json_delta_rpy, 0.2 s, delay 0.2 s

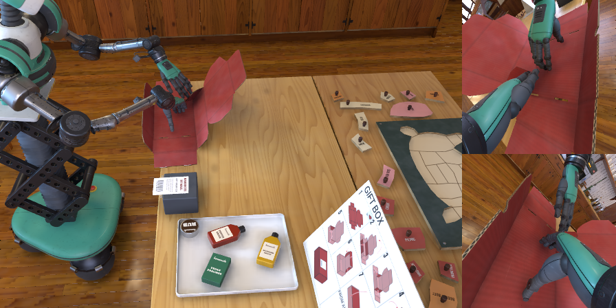R 563 -30 814, 15 2 -99, 13 99 4, 96, tips 15 -16 120, 21 106 124, 4 107 125, -13 107 121, -28 103 103. L 538 150 831, 0 0 -100, -71 71 0, 28, tips 55 -104 74, 27 -143 98, 4 -151 106, -18 -144 98, -40 -123 85. Base. Camera 715 -1466 1892, 4 75 -66, 100 -6 -1

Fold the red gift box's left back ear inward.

{"right": {"middle": {"middle_x": -0.1, "middle_y": -1.1, "middle_z": -0.2}}, "left": {"position": {"x": -1.4, "y": 0.5, "z": 1.4}, "rotation": {"roll": -0.2, "pitch": 0.4, "yaw": 0.5}, "grip": 0.32, "middle": {"middle_x": 0.3, "middle_y": 0.2, "middle_z": -0.9}}}
